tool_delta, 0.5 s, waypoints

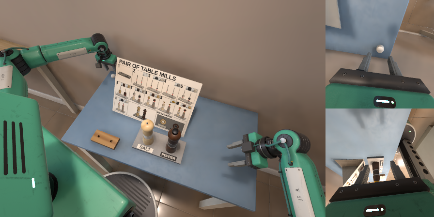R 291 624 193, -50 87 7, -15 0 -99, 60. L -286 743 755, 5 99 13, -95 0 32, 48. Base. Camera 806, 4 84 54, 100 -4 0

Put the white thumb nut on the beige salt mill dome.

R500500500 L508500546 B500500500
